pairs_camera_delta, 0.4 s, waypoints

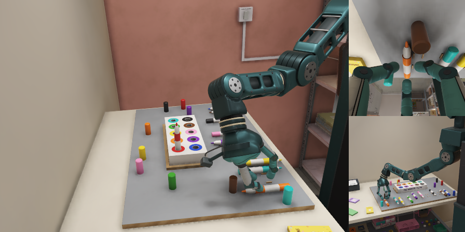R 214 157 692, 51 77 39, 35 -60 72, 32, tips 0 -24 152, 21 12 153, -21 12 153. Camera 498, -6 -91 -41

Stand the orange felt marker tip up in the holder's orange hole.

position x=+0 y=+17 z=+9 rotation rx=+0.0 ry=-0.3 rz=-0.2 grip=+1 thumb thumb_x=+0 thumb_y=+0 thumb_z=+0 index index_x=+0 index_y=+0 index_z=+0 middle middle_x=+0 middle_y=+0 middle_z=+0
